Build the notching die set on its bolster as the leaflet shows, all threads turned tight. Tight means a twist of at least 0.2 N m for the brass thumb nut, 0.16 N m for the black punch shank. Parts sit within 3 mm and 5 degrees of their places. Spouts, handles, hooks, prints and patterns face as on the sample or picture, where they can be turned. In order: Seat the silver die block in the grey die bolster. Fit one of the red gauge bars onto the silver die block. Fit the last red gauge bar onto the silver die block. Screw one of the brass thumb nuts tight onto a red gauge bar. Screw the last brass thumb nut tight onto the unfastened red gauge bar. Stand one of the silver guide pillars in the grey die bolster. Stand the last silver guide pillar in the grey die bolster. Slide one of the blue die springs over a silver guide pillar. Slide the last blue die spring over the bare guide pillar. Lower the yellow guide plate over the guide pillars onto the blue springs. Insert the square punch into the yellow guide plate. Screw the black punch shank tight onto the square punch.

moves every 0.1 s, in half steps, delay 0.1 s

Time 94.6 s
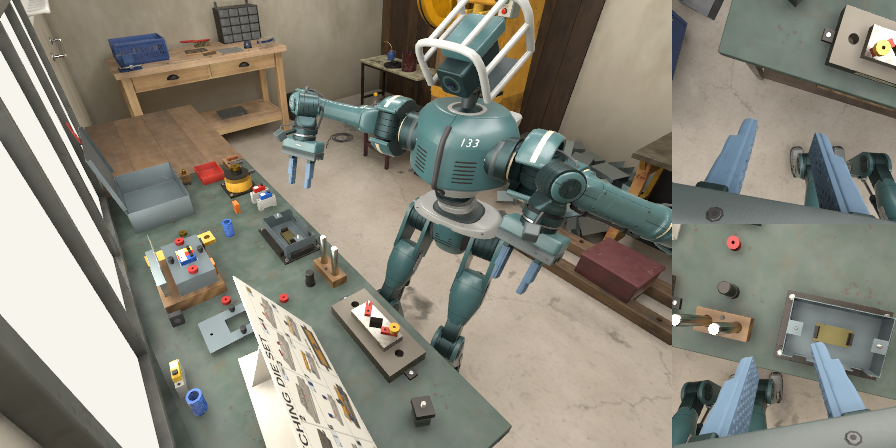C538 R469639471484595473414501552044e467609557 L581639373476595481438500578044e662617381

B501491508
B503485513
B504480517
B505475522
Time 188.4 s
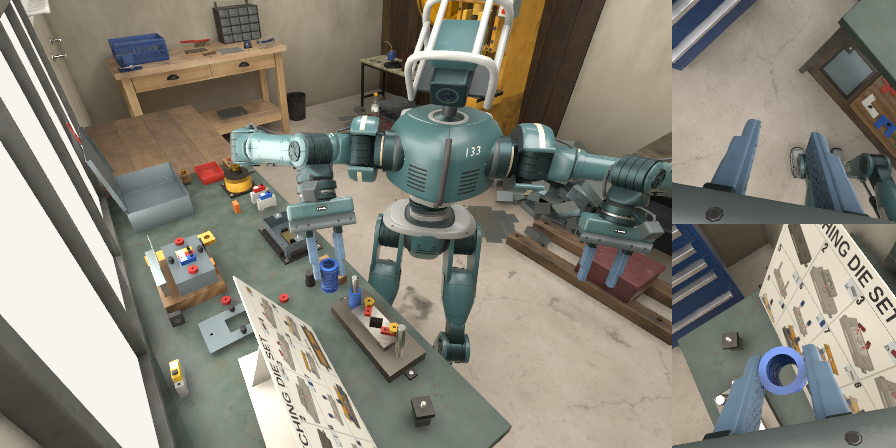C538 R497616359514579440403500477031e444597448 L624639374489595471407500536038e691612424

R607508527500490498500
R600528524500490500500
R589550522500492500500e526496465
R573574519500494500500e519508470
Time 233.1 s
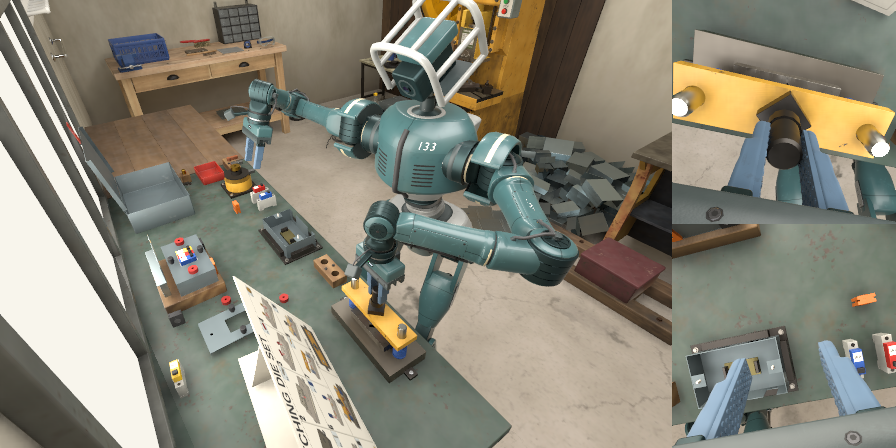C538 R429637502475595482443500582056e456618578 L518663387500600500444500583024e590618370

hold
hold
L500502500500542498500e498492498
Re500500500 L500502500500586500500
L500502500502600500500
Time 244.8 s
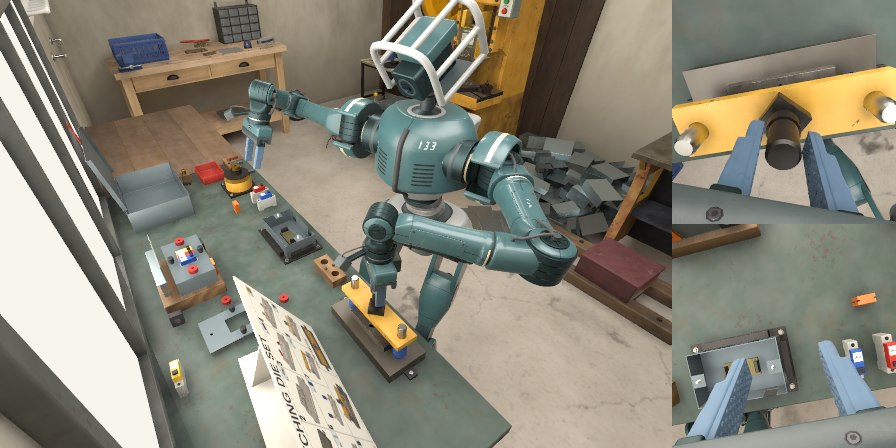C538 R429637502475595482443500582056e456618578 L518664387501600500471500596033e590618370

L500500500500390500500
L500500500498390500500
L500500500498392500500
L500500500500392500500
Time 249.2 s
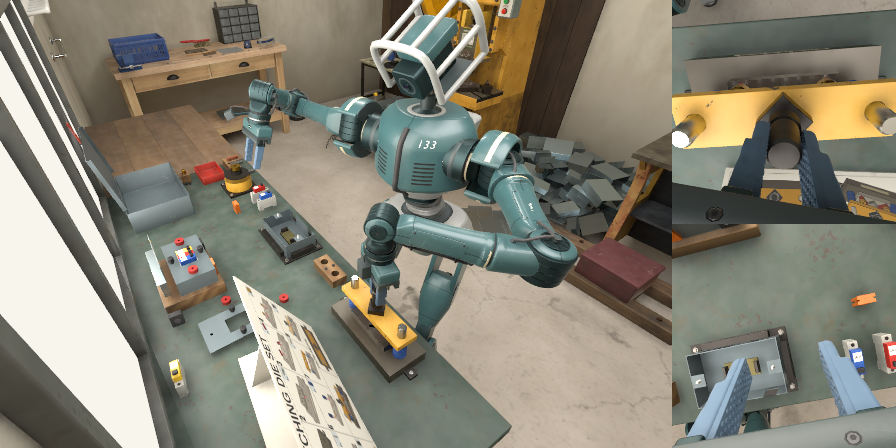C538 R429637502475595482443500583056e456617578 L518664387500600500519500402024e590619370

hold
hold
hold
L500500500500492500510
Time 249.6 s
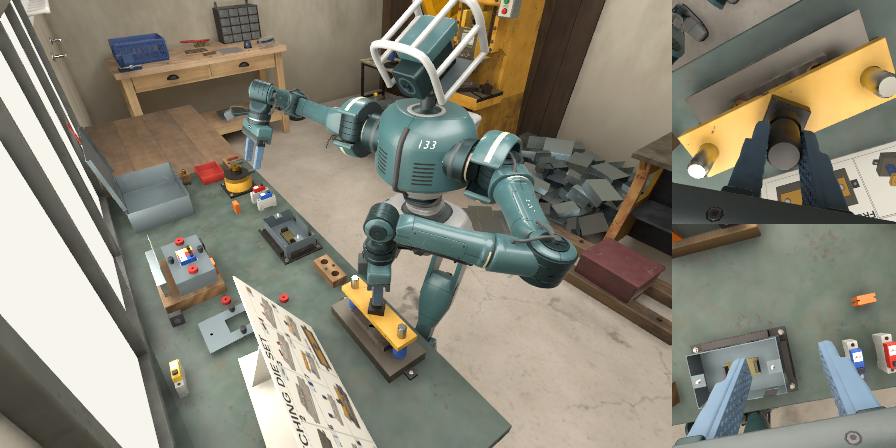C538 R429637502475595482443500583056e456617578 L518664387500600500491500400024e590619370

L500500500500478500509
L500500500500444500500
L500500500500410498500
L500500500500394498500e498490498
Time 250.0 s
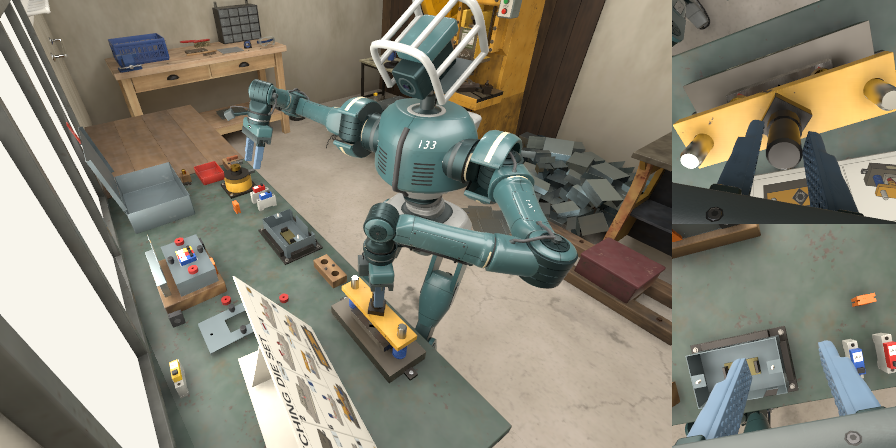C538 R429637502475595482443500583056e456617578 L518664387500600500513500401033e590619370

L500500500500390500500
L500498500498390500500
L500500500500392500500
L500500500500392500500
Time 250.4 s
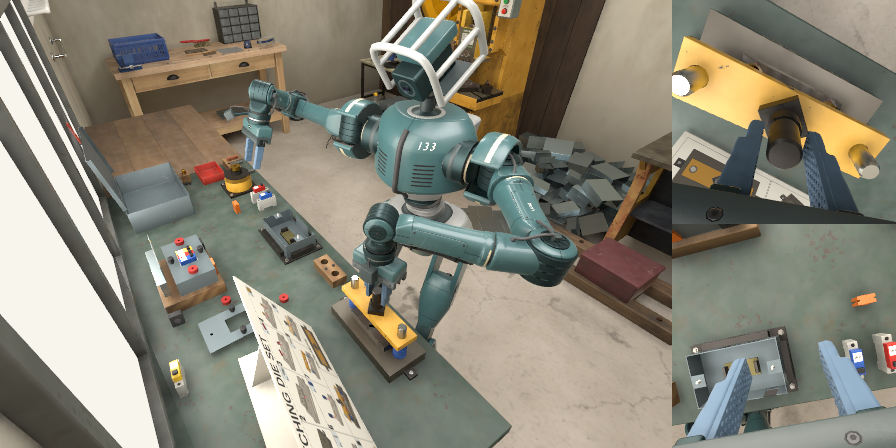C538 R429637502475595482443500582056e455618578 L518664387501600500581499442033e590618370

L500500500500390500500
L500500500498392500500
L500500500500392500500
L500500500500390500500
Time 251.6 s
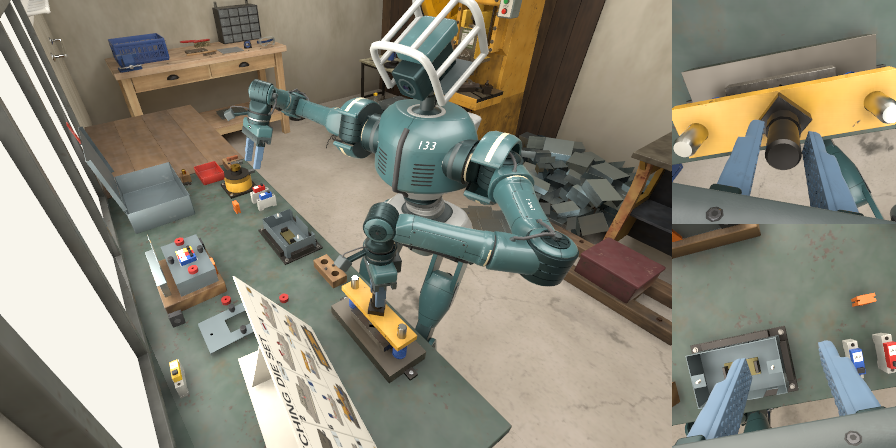C538 R429638502475595482443500582056e456618578 L518664387500600500472500596033e590618370

L500500500500390500500
L500500500500392498500
L500500500500392498500e498492498
L500500500498390500500
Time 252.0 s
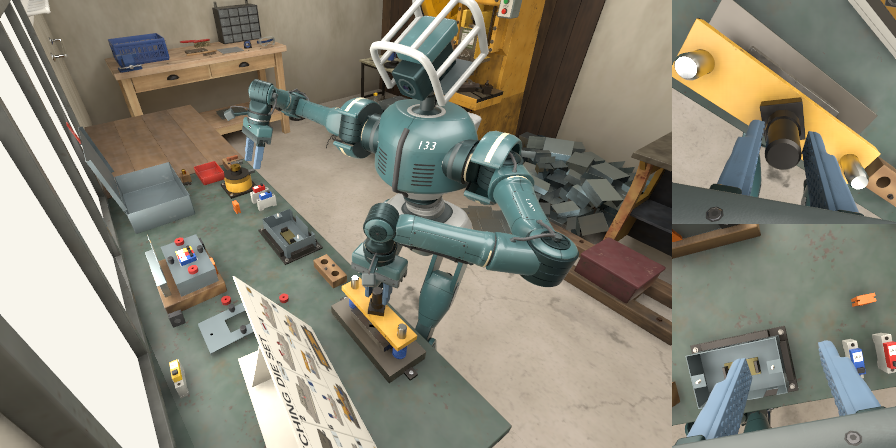C538 R429637502475595482443500583056e456618578 L518664387500600500410500544033e590618370

L500500500498390500500
L500500500500392500500
L500500500500392500500
L500500500500390498500
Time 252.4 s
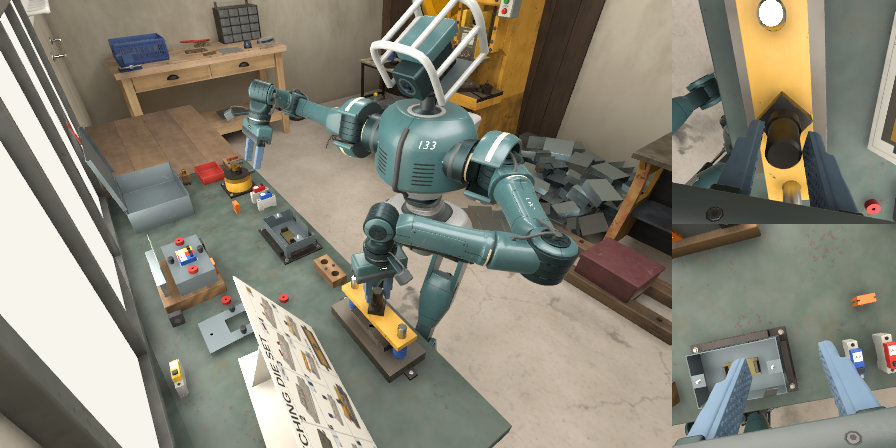C538 R429637502475595482443500582056e456618578 L518664387500600500407500464033e590617370

L500500500500398498500
L500500500500438500500
L500500500500478500500
hold
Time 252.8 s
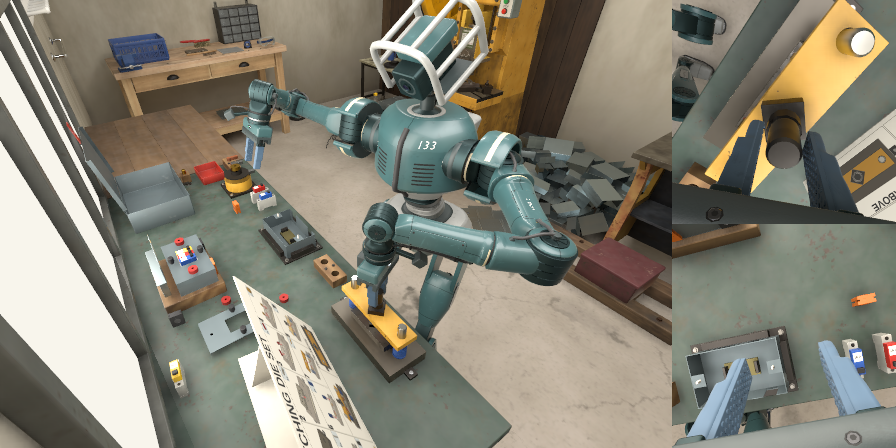C538 R429638502475595482443500582056e456618578 L518664387501600500451500413033e590617370

hold
L500500500500510500467
L500500500500524500500
L500500500500556502500e502494500
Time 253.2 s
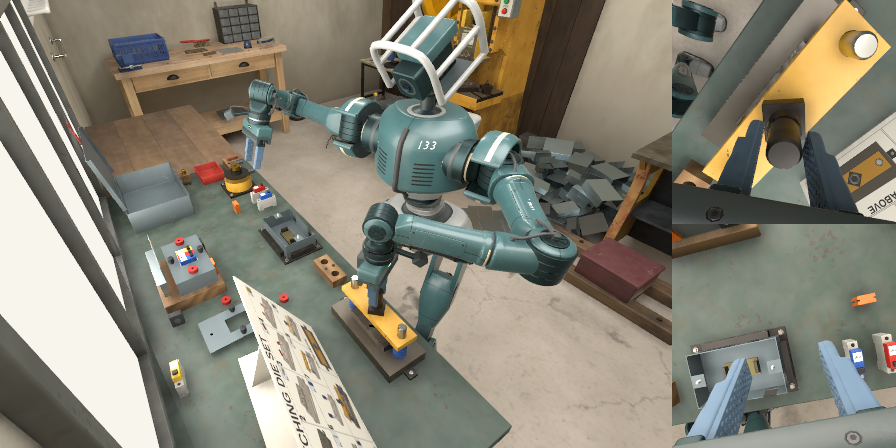C538 R429637502475595482443500582056e456618578 L518664387501600500450500413033e590617370

L500500500500590502500
L500500500500606500500
L500500500500608500500
L500500500502608500500
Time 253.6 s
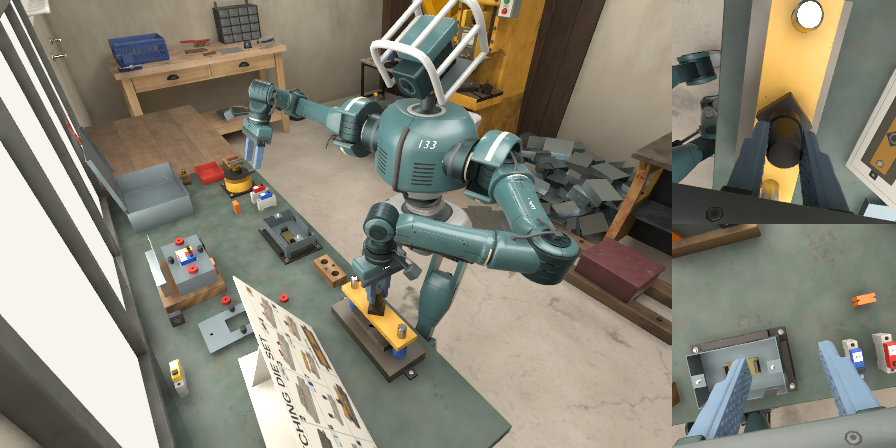C538 R429637502475595482443500582056e456617578 L518664387500600500410500456025e590617370

L500500500500610500500
L500500500500610500500
L500500500500608500500
L498500500502610500500
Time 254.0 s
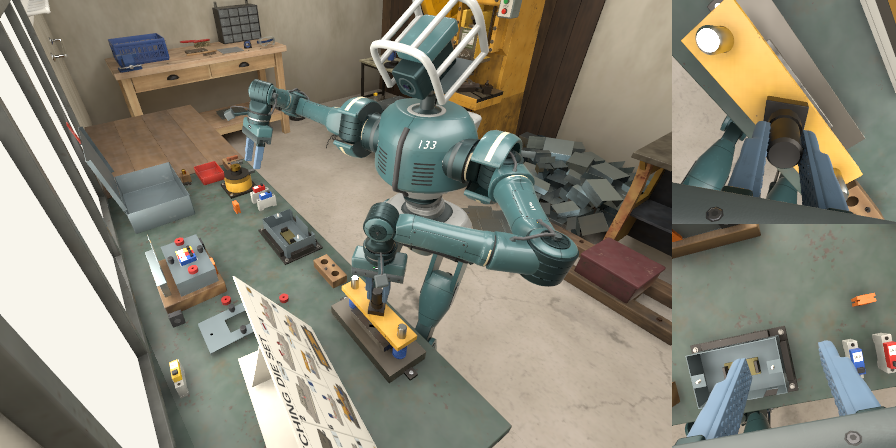C538 R429637502475595482443500583056e456617578 L518664387500600500407501537024e590618370

L498500500502610500500
L498500500502608502500e498498500
L498500500502610502500
L498500500500610502500
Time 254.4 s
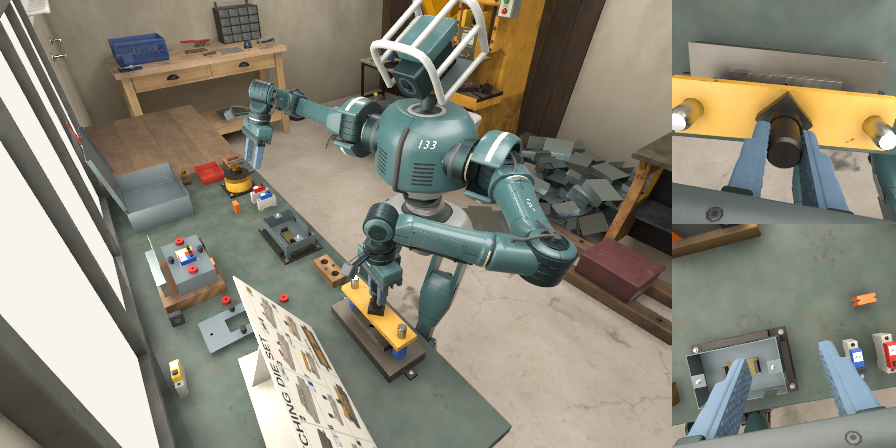C538 R429637502475595482443500582056e456618578 L518664387501600500464500593024e590618370

L498500500500610502500
L498500500502608500500
L498500502502608500500
L498500502502610502500e502496500
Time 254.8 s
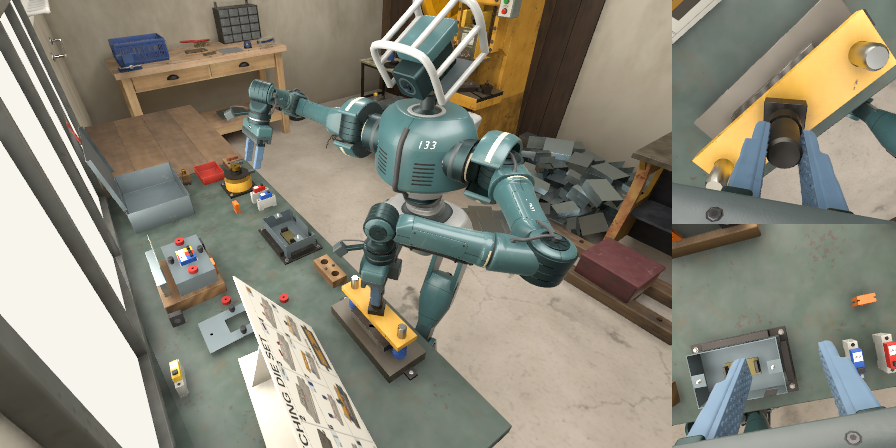C538 R429637502475595482443500582056e456618578 L518664386501600500544500590024e590618370

L498500502502610502500
L498500502502608500500
L498500502502608500500
L498500502502610500500
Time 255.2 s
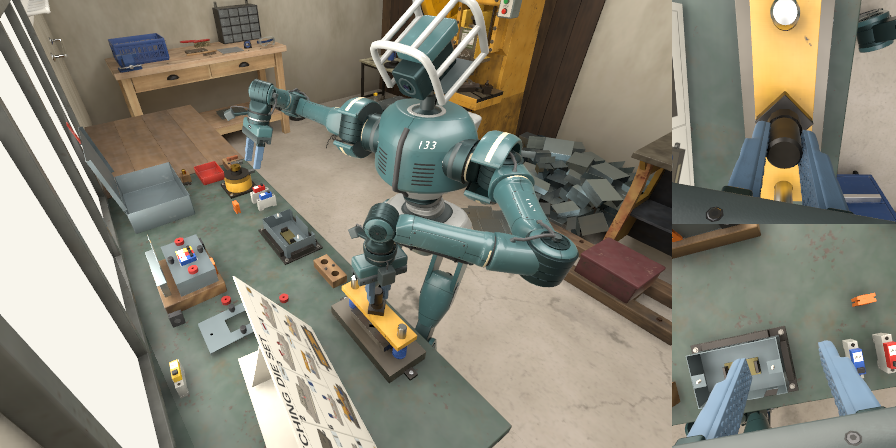C538 R429637502475595482443500582056e456618578 L518664386500600499596500528024e590618370

L500500502502610500500
L500500502502608500500
L500500502502608500500
L500500502502610500500
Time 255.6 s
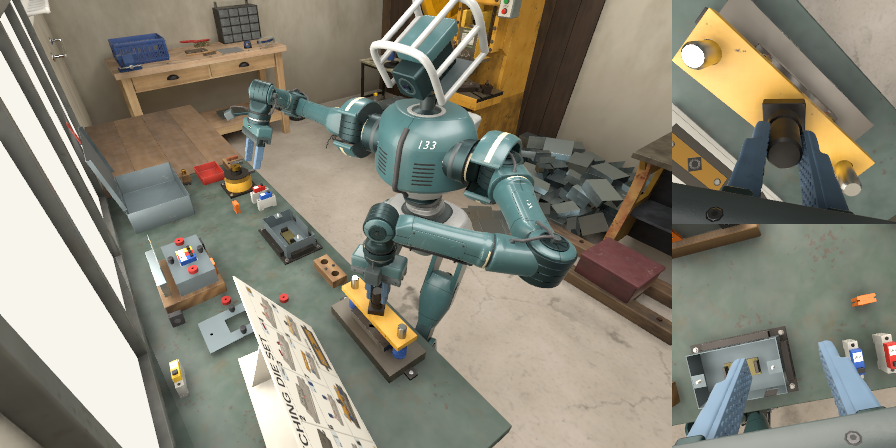C538 R429637502475595482443500582056e456618578 L518664387500600500585500448024e590619370

L500500502502610500500e500496500
L500500502502610500500
L500500502500602500500
L500500500500562500500
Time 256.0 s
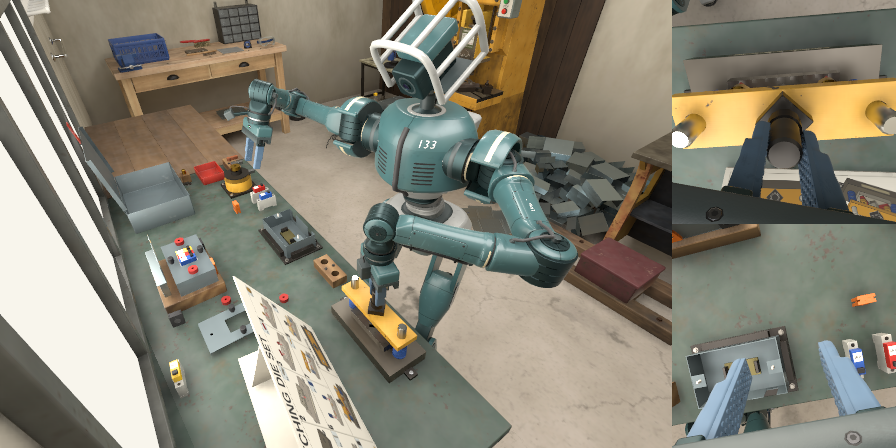C538 R429637502475595482444500583056e456617578 L518664387500600500519500402024e590618370

L500500500502522498500
hold
L502500500500500500500
hold
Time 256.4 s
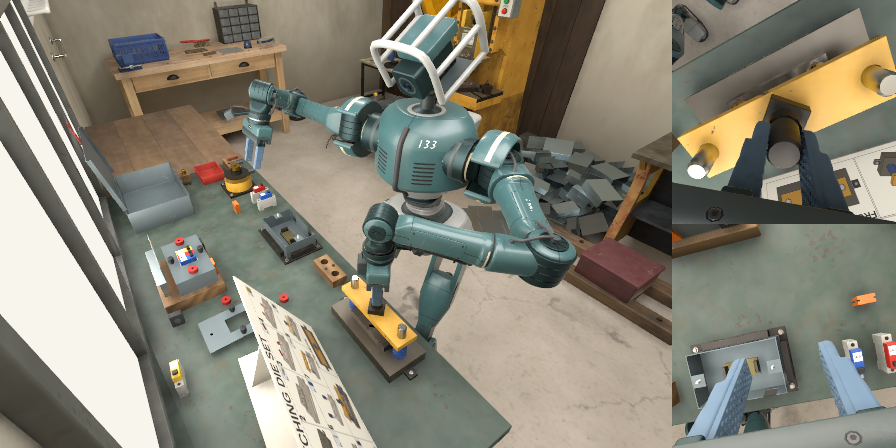C538 R429637502475595482443500583056e456617578 L518664387500600500491500400024e590619370

hold
L500500500
L500500500500498498510
L500500500500492498509
L500500500500478500500
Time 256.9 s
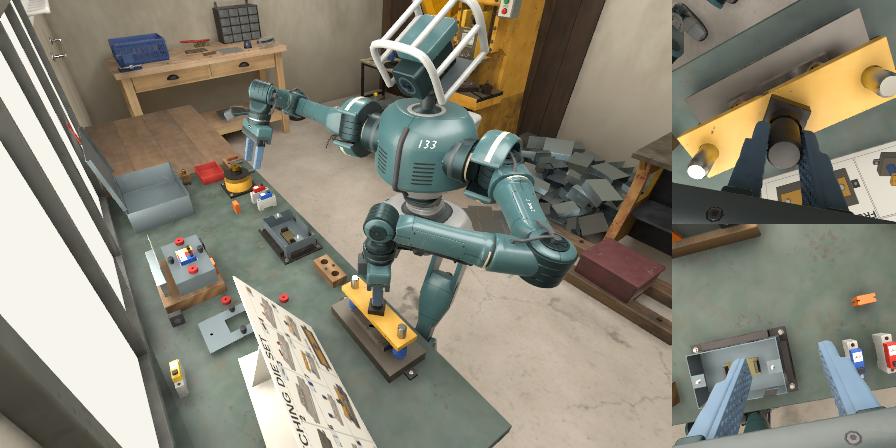C538 R429637502475595482443500583056e456617578 L518664387500600500491500400024e590619370

L500500500500444500500
L500500500500410500500
L500500500500394500500
L500500500500390500500e500494500
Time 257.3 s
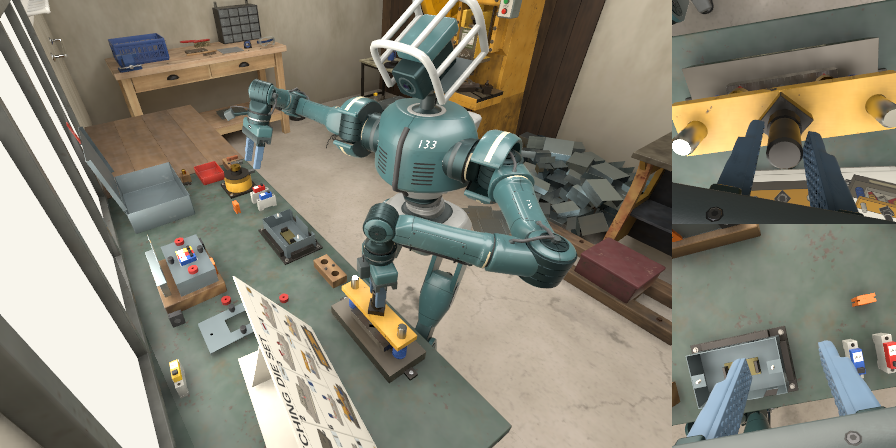C538 R429637502475595482443500582056e456617578 L518664387500600500531500405033e590619370

Re499506496 L500500500500392500500
L500500500500392500500
L500500500500390500500
L500498500500390500500
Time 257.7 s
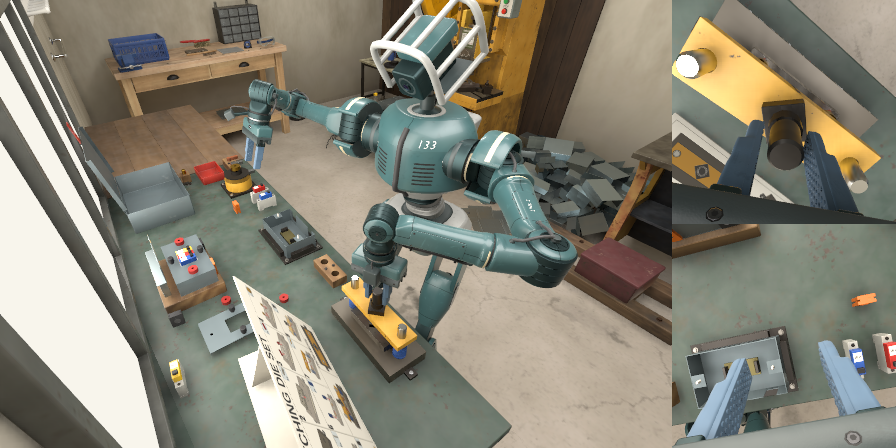C538 R429638502475595482443500582056e456618578 L518665387500600500591500459033e590619370

L500500500500392498500e500492498
L500500500500392498500
L500500500498390500500
L500500500498390500500
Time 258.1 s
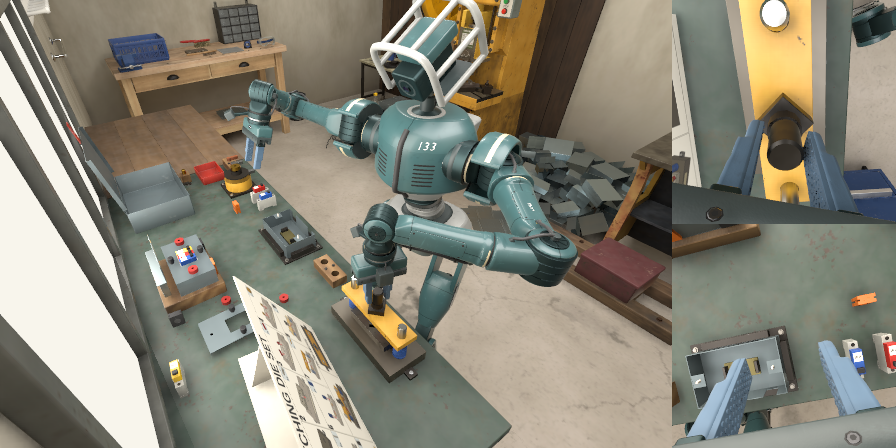C538 R429638502475595482443500583056e455619577 L518665387501600500592499539033e590618370

L500500500500392500500
L500500500500392500500
L500500500500390500500
L500500500500390500500
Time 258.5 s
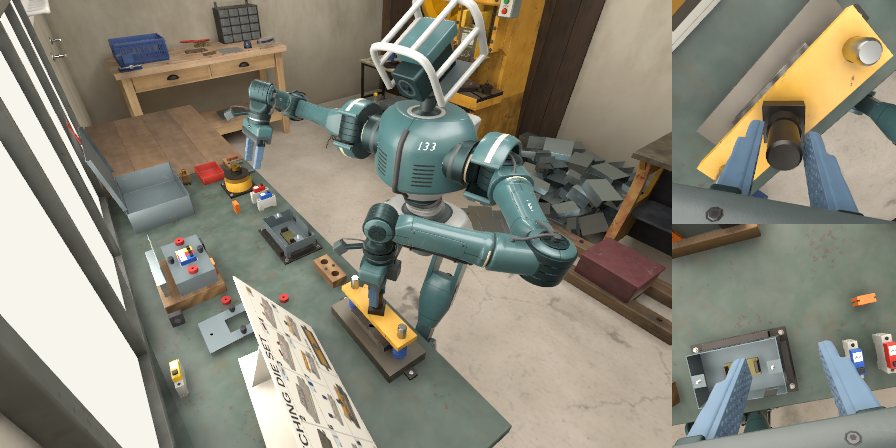C538 R429637502475595482443500582056e455619577 L518664387501600500533500594033e590618370

L500500500500392500500
L500500500498392498500
L500500500498392498500e500492500
L500500500500390500500
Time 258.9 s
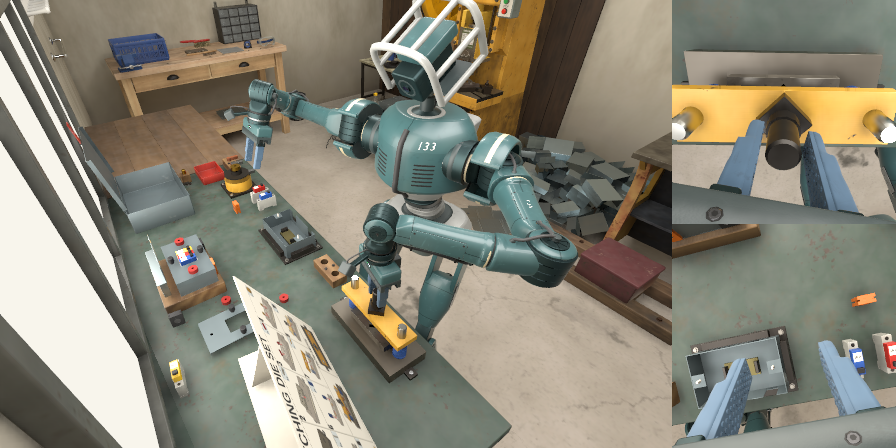C538 R429637502475595482443500582056e455619577 L518664387500600500453500588033e590618370

L500500500500390500500
L500502500500392500500
L500500500500392500500
L500500500500390498500
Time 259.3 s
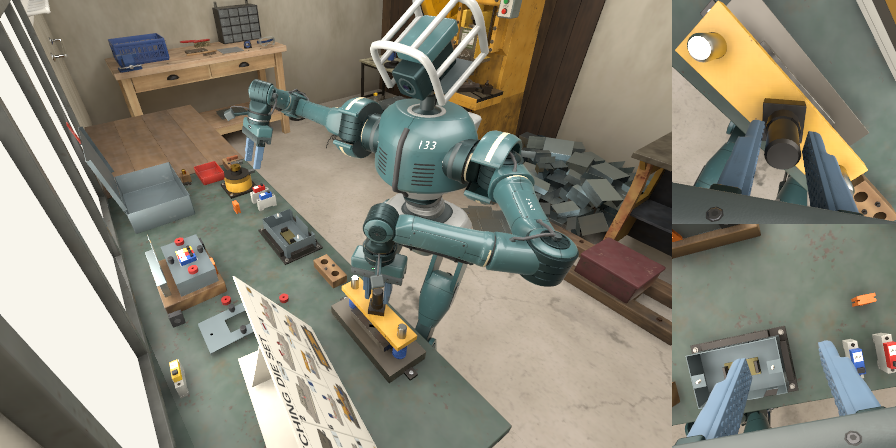C538 R429638502475595482443500582056e456618578 L518665387500600500403500525033e590618370

L500500500500390498500
L500500500498392500500e500492498
L500500500498392500500
L500500500500398500500
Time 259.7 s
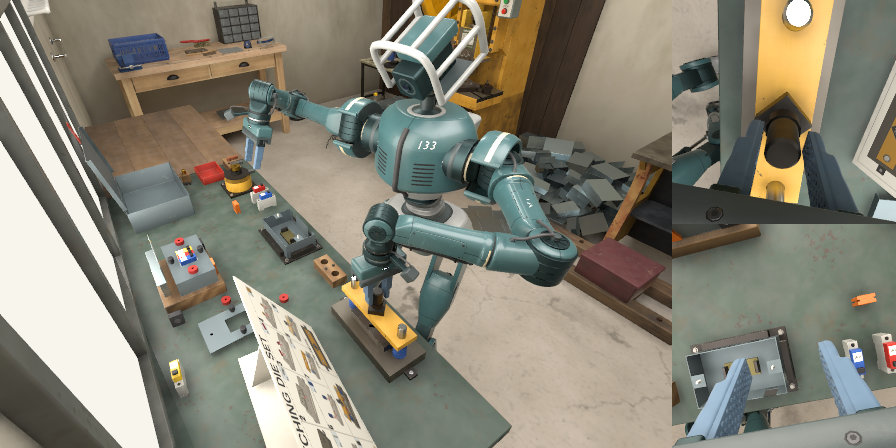C538 R429638502475595482443500583056e456618578 L518665387500600500416500445033e590617370

L500500500500436500500
hold
hold
hold
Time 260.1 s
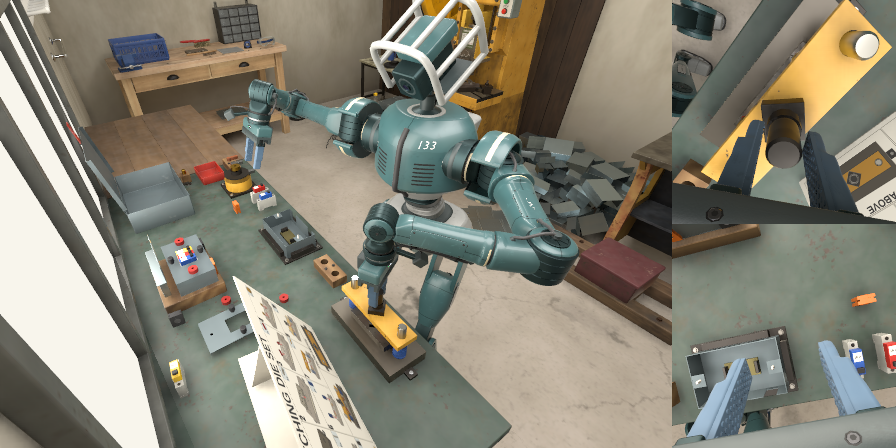C538 R429637502475595482443500582056e456618578 L518665387500600500452500412033e590617370

L500500500500508500467
L500500500500522500500
L500500500502554500500
L500500500502588500500
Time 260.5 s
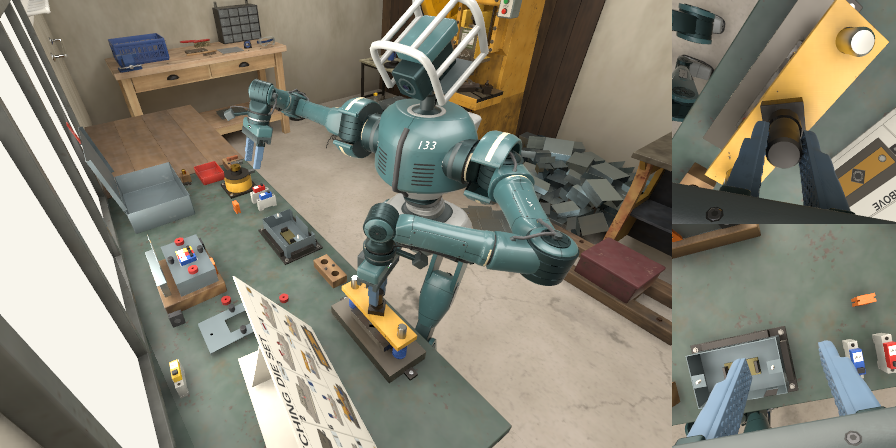C538 R429637502475595482443500582056e456618578 L518664387500600500445500416025e590617370

L500500500500602500500
L500500500500606500500
L500500500500606500500
L500500500500606500500e500498500
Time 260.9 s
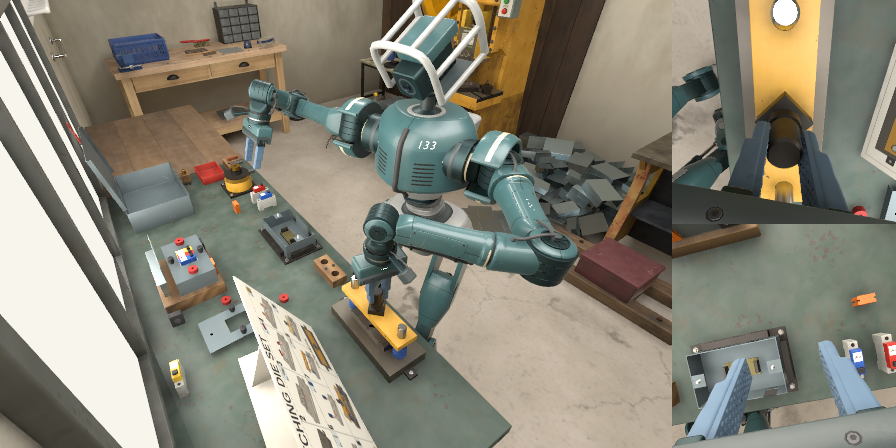C538 R429637502475595482443500582056e456618578 L518664387500600500404500473024e590618370

L500500500500606500500
L500500500502606500500
L498500500502606500500
L498500500500606500500
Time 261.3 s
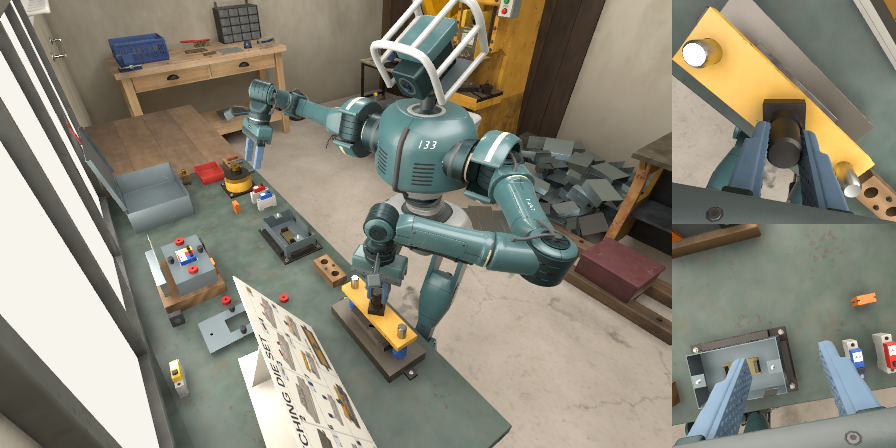C538 R429637502475595482443500582056e456618578 L518665387500600500414501551024e590618370

L498500500500604500500
L498500500502606502500e502496500
L498500500502606502500
L498500500502606500500
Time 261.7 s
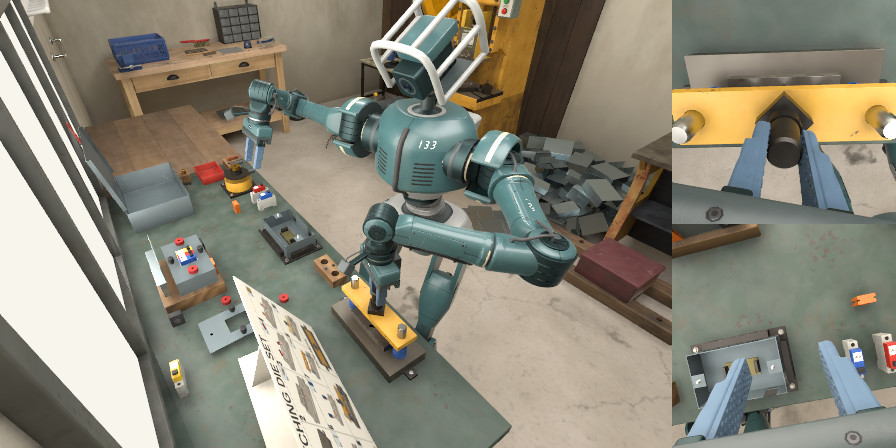C538 R429637502475595482443500582056e456618578 L518665387501600500476500597024e590618370

L498500500502604500500
L498500502502606502500
L498502502502606502500
L498500502502606502500
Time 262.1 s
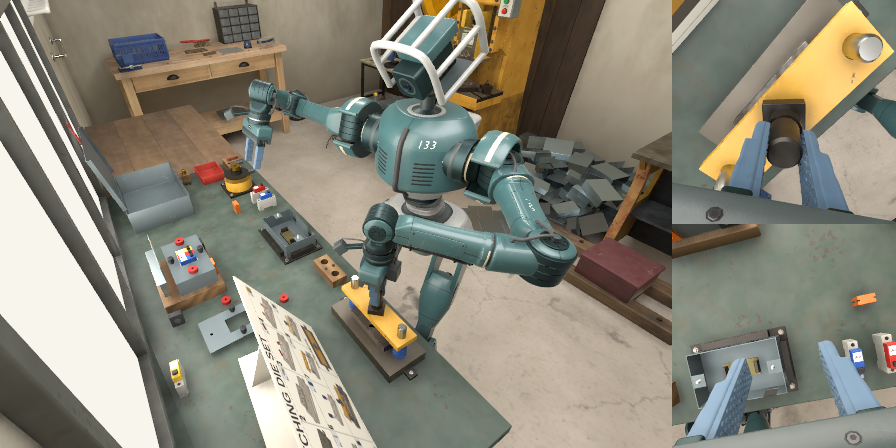C538 R429637502475595482443500583056e456618578 L518665387501600500554500584024e590618370

L498500502502606500500
L498500502502606500500
L500500502502606500500e498496500
L500500502502598502500
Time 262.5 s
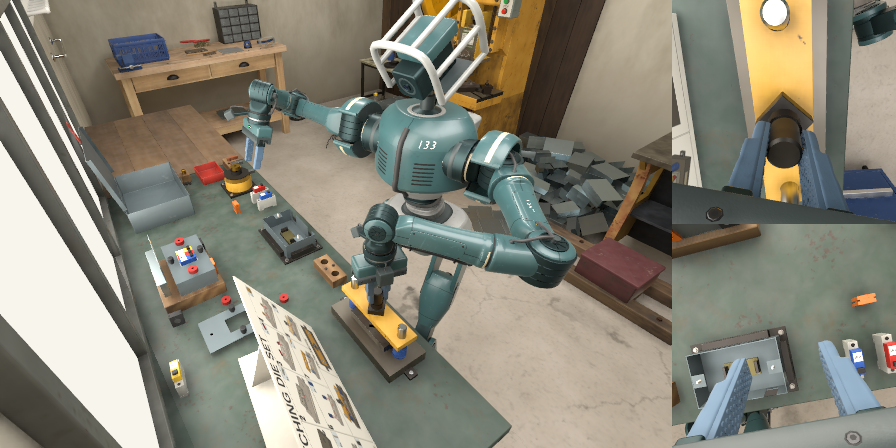C538 R429637502475595482443500582056e456618578 L518665386501600500598499520024e590619370

L500500502502562500500
L498500502500524500500
hold
hold
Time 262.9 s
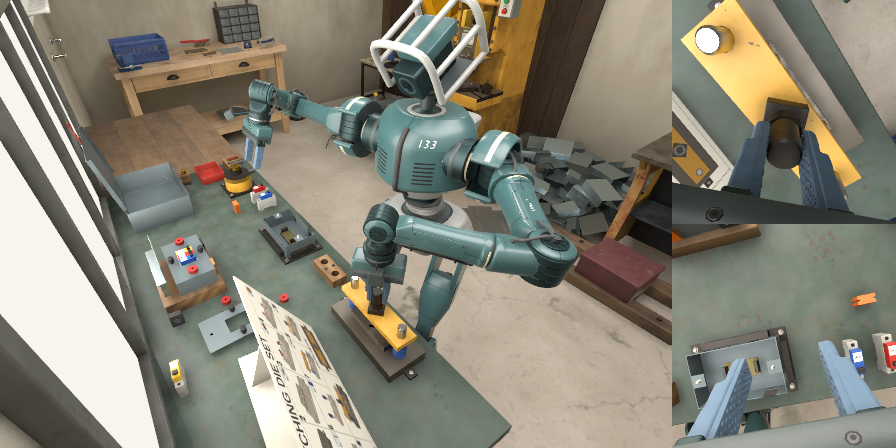C538 R429637502475595482443500582056e456618578 L518665387500600500597500474024e590618370

L500500500500546500500
L500500500500584500500
L500500500500562500500
hold
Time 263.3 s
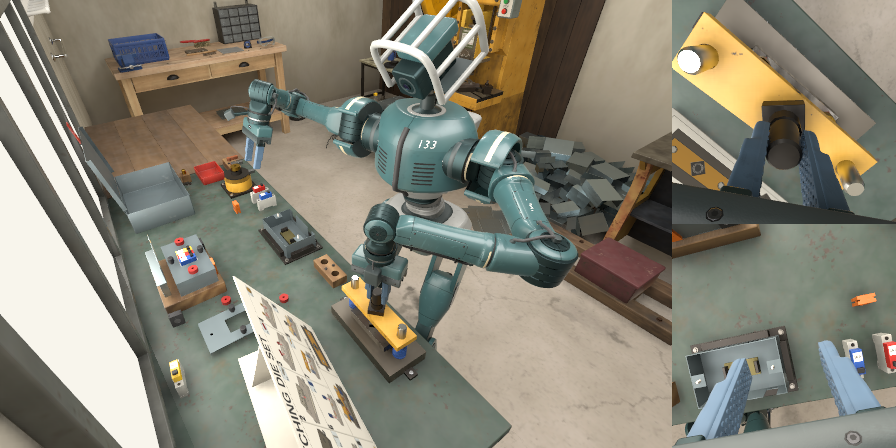C538 R429637502475595482443500582056e456618578 L518665387500600500584500446025e590619370

hold
hold
L498500500500502500519
hold
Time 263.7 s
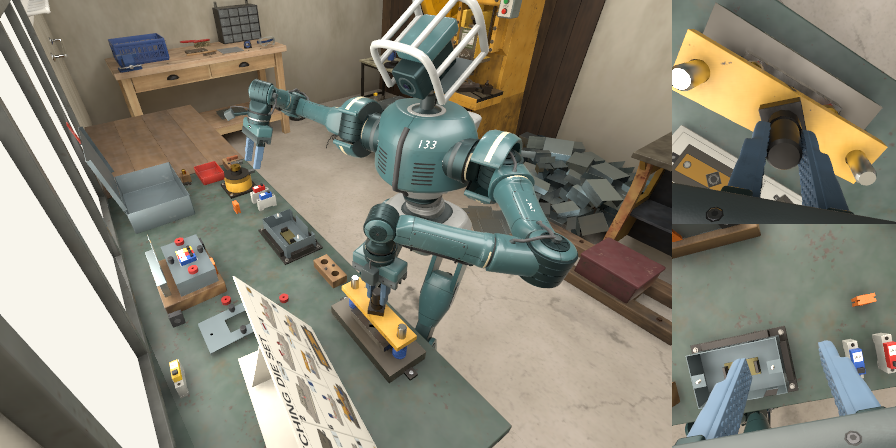C538 R429637502475595482443500583056e456618578 L518665387500600500579500438024e590619370

L500500500
hold
hold
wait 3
L500500500500496500500
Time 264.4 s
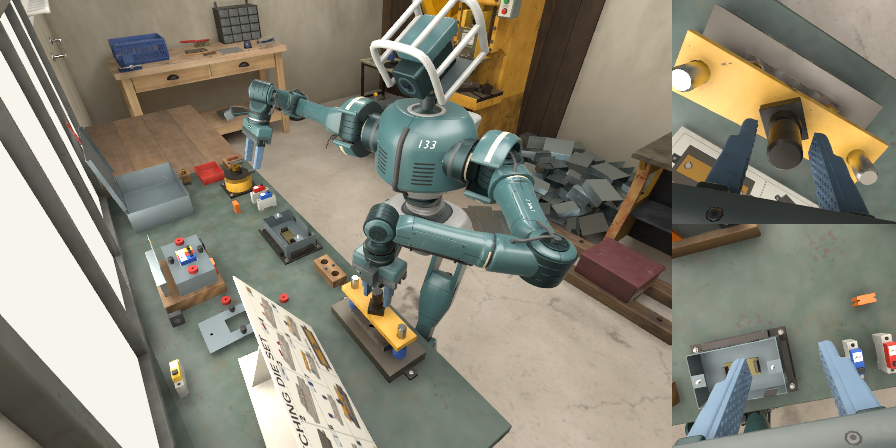C538 R429637502475595482443500582056e456618578 L518665387500600500578500438043e590619370

L500500500500488500500
L500500500500466500500
L500500500500430500500
L500500500500408498500
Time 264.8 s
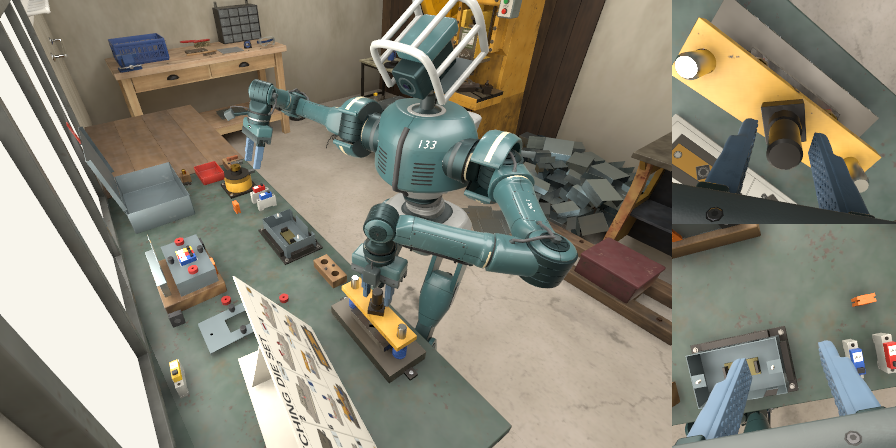C538 R429637502475595482443500582056e456618578 L518665387500600500589500455043e590619370

L500500500500402498500e500492498
L500500500500400500500
L500500500500400500500
L500500500500400500500
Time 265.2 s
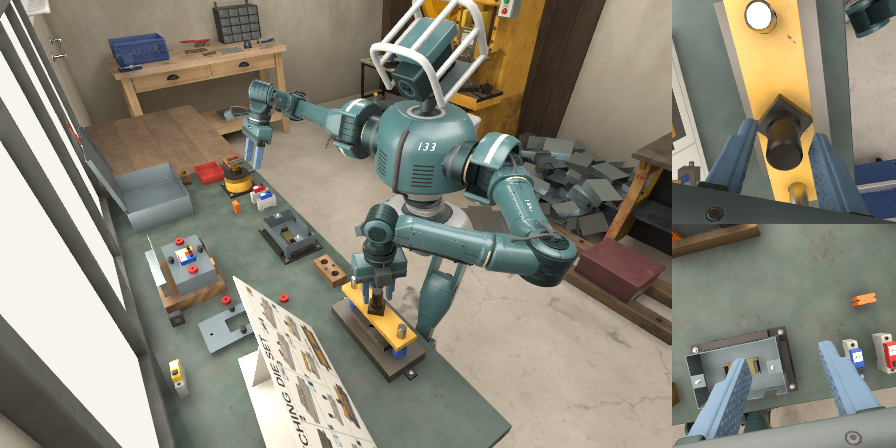C538 R429638502475595482443500583056e455619577 L518665387501600500596499527043e590618370

L500500500498400500500
L500500500498422500500
L500500500500464500500
hold
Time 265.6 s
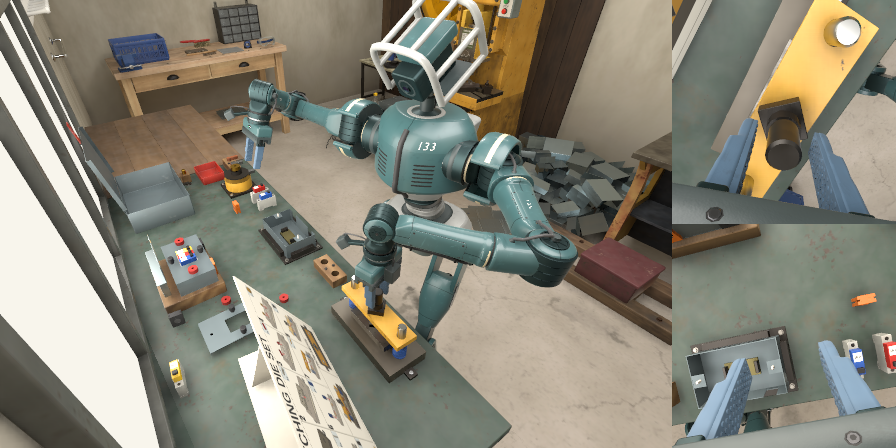C538 R429637502475595482443500582056e455619577 L518665387500600500561500579043e590618370

L500500500500500500500
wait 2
L500490500
L500478500
L500458500
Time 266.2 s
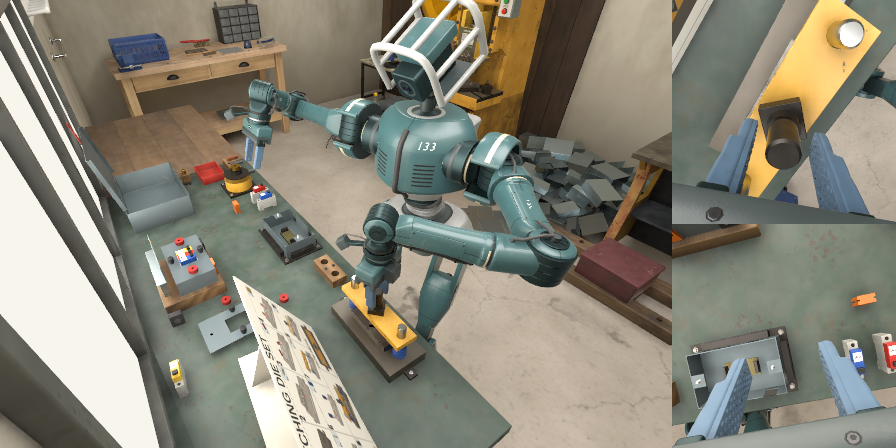C538 R429637502475595482443500582056e455619577 L518664387500600500561500579043e590618370

L502442500500498500500
L509436496500488502500
L521440492503478504500
L530456488503470506500
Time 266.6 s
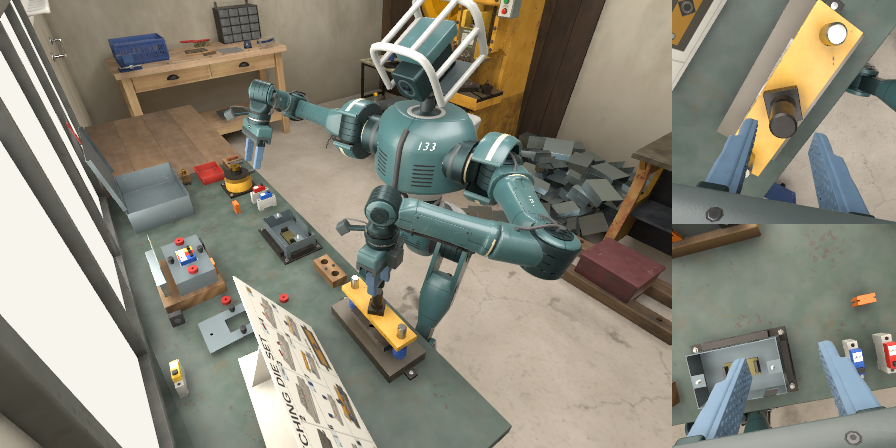C538 R429638502475595482443500583056e455619577 L519653387500600500558500582043e590613370

L532476488503464508500
L532486486503464508500
L534490486503464508500
L534490488501462508500e554494504
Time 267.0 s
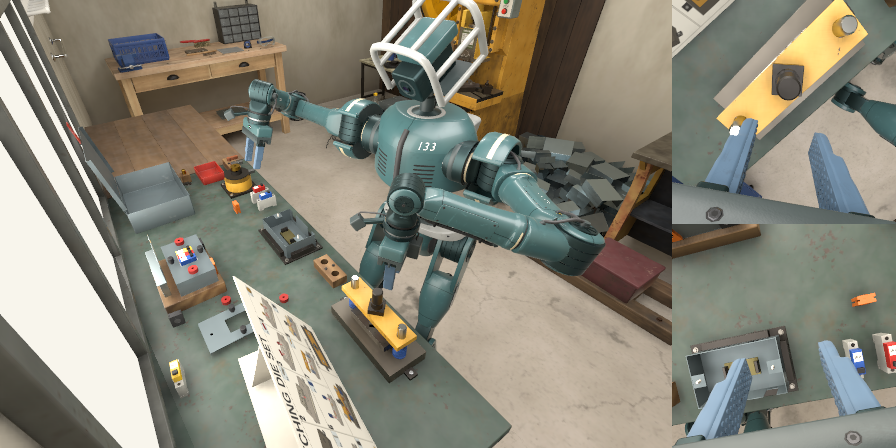C538 R429637502475595482443500582056e455619577 L526646384494600502535500594043e600611370

L534490488501464508500
L534492486501464508500
L534492486499464508500
L534490486499464508500
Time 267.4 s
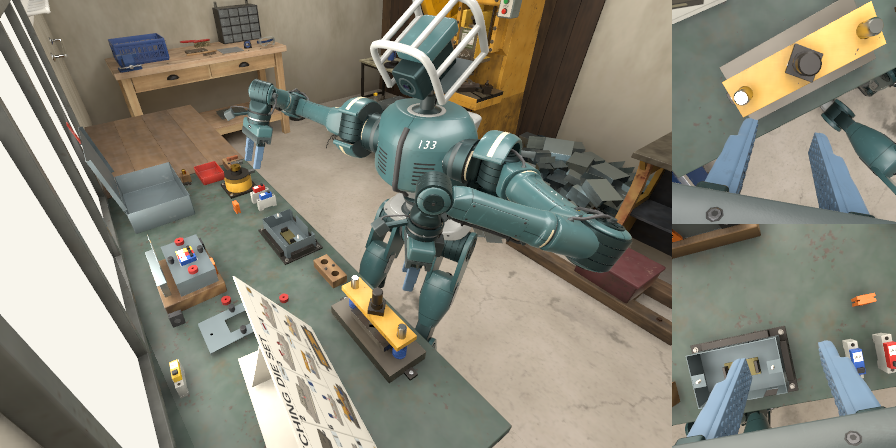C538 R429638502475595482443500582056e456618578 L534643381487599501508500600043e611611371

L534490486499464508500
L534490484498464509500
L536490483498464509500
L536490485498464509500
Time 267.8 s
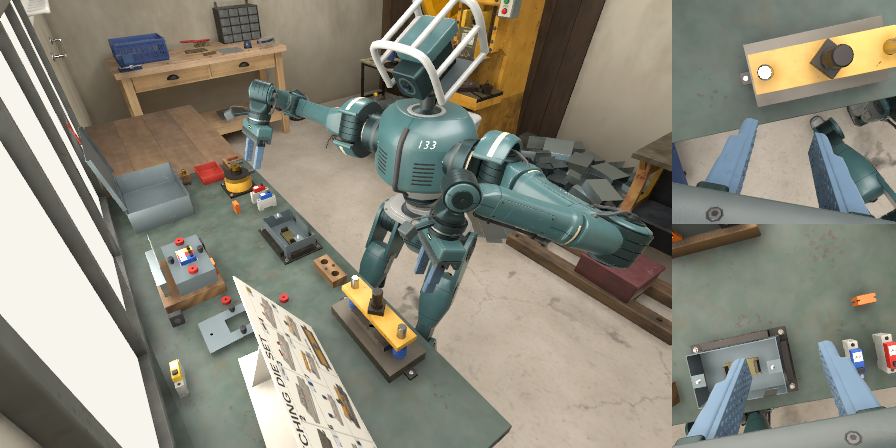C538 R429637502475595482443500582056e456618578 L541641378481598495480501598043e622611374

L536490483498462509500
L534490484497464507500
L532490486497466507500
L528492487497470507500
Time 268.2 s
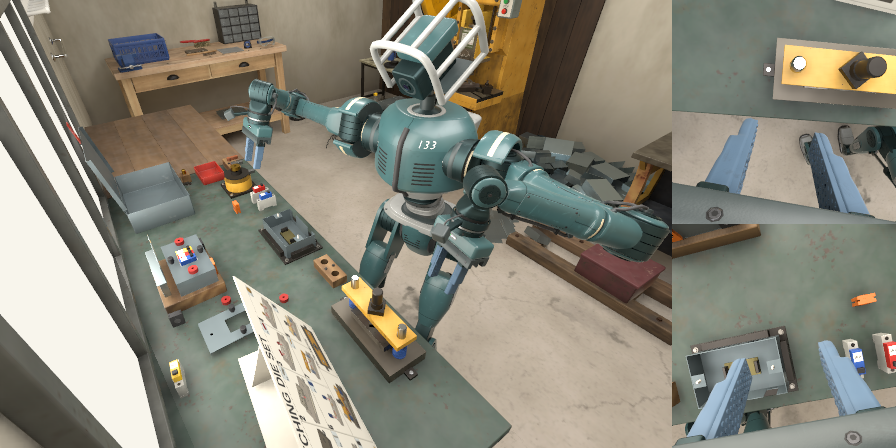C538 R429637502475595482443500582056e456618578 L549639374477596487453501588043e632612378

L522494488497476505500
L515496493498484502500
L509498496498492500500
hold
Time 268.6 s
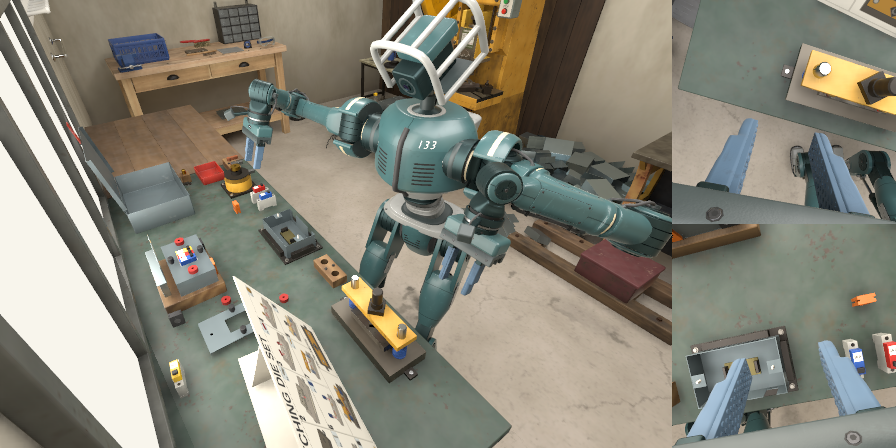C538 R429637502475595482443500582056e456618578 L554638372476595481437500578043e637612381

L502498500500498500500
hold
L500500500
hold
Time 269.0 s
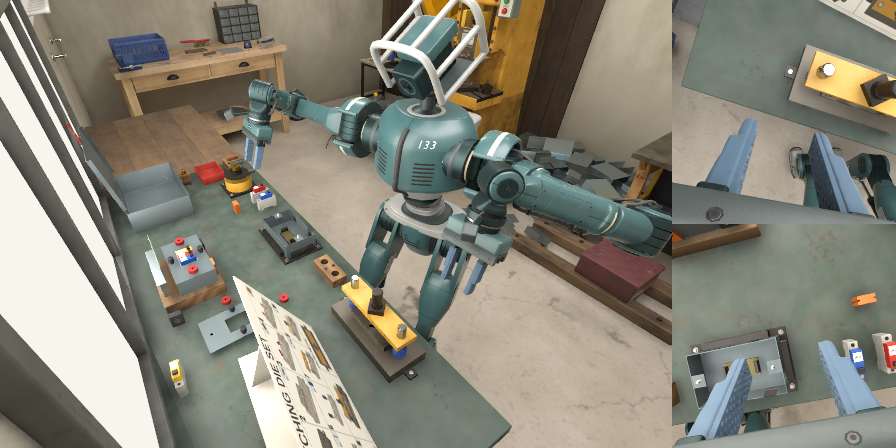C538 R429637502475595482443500582056e456618578 L555637372477595480436500577043e637612382

hold
L500502500
hold
hold
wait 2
